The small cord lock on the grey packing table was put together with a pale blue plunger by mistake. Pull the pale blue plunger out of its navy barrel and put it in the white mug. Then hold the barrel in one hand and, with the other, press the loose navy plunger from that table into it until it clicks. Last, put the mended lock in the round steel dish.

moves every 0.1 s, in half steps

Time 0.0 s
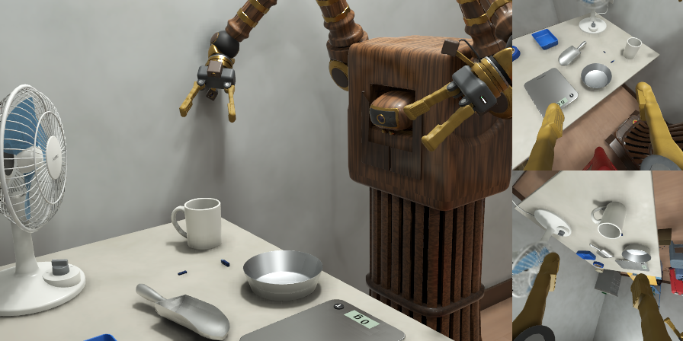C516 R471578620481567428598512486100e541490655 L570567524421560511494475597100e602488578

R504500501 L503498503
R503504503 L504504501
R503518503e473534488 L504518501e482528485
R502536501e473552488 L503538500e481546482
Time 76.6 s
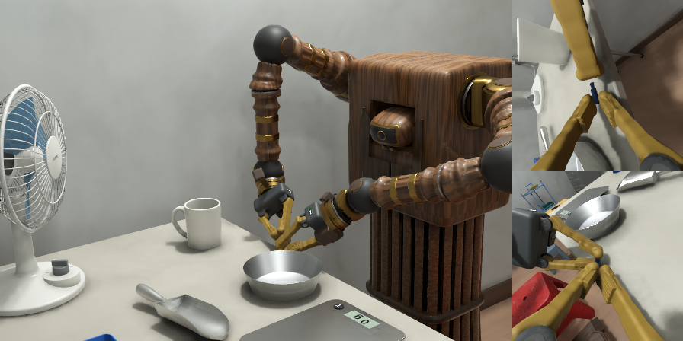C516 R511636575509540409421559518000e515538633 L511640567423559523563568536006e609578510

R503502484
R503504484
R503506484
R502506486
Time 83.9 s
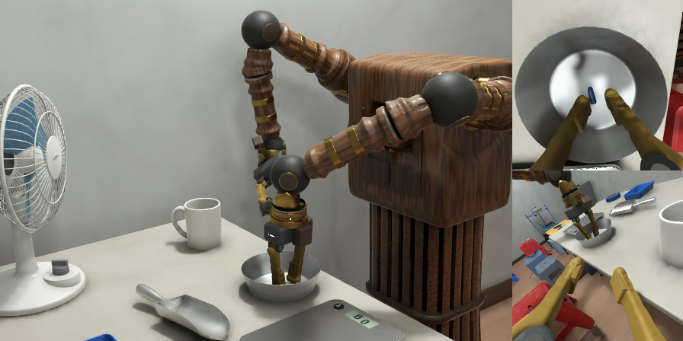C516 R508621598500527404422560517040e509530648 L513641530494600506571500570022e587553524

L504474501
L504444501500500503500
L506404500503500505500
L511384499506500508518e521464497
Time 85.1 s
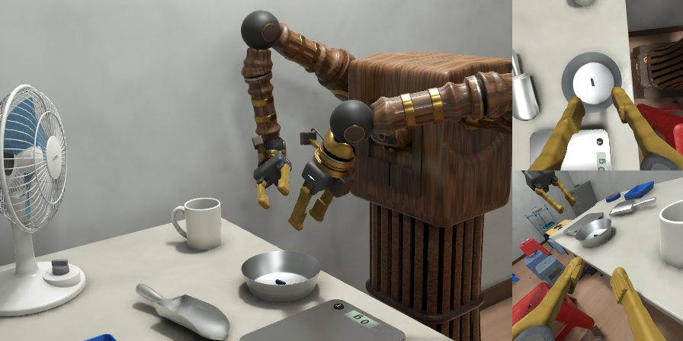C516 R508621598500527404422560517040e508530648 L523607526465587535571500570040e620547510

L518472497
hold
hold
L503498503
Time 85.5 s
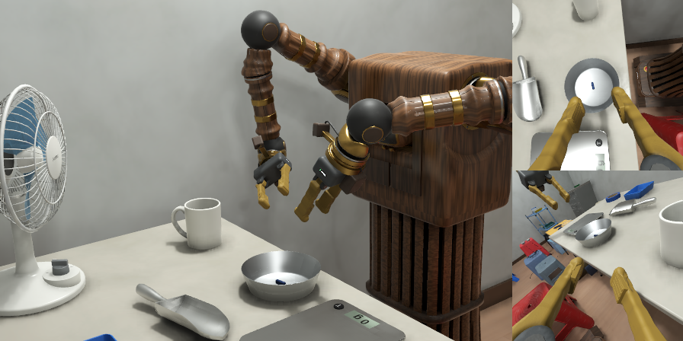C516 R508621598500527404422560517040e508530648 L525603525460582541571500570040e625549509

L503498503500500500500
hold
hold
hold
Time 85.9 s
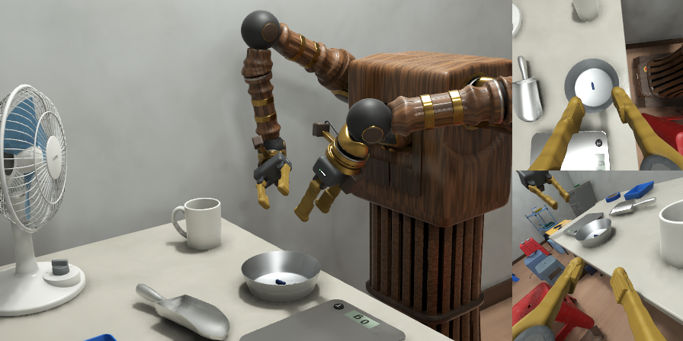C516 R508621598500527404422560517040e508530648 L524603525460582541572500570040e625549509

hold
hold
hold
hold
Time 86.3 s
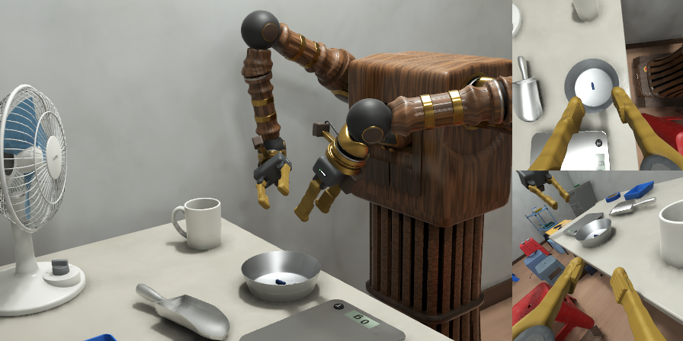C516 R508621598500527404422560517040e508530648 L524603525460582541572500570040e625549509

done
